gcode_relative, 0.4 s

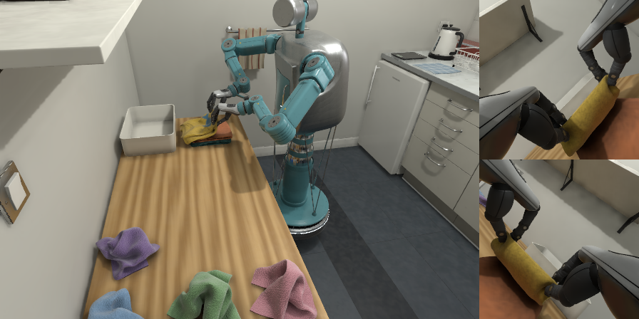R 491 -67 119, 55 17 -82, 78 23 58, 1, tips 21 33 124, 22 51 126, 4 47 126. L 487 65 119, 56 -13 -82, -80 19 -58, 1, tips 11 -32 124, 21 -47 125, 3 -50 127. Base. Camera 613 1351 772, -16 -81 -56, -98 19 0

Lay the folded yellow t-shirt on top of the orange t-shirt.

T1 G91 G1 X-24.4 Y-1.5 Z-23.0 A0.5 B-0.8 C-0.1 S0.0
T2 G91 G1 X-24.4 Y-0.7 Z-23.3 A-0.6 B-0.8 C0.1 S0.0
